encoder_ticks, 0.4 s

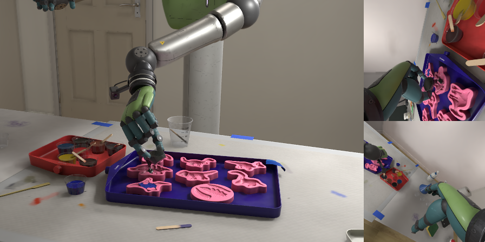R joints 67 38 -45 108 53 -96 39, 573 -165 345, 0 0 -100, 98 20 0, 96, tips 15 -12 123, 21 106 124, 4 106 125, -13 107 122, -28 104 102. L joints 70 13 -93 41 28 -60 42, 761 249 64, 2 59 -81, -100 2 -2, 22, tips 15 -21 125, 15 -72 125, 6 -44 67, -10 -42 59, -22 -41 54. Camera 1494 709 400, -84 -45 -30, -48 88 2
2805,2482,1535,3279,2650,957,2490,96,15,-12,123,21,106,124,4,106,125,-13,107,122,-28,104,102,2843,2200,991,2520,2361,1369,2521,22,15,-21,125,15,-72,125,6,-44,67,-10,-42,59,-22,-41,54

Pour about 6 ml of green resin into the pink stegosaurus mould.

2805,2482,1536,3279,2650,957,2490,96,15,-12,123,21,106,124,4,106,125,-13,107,122,-28,104,102,2843,2200,991,2520,2362,1369,2521,7,16,-28,123,16,-65,124,6,-44,67,-10,-41,60,-21,-41,53
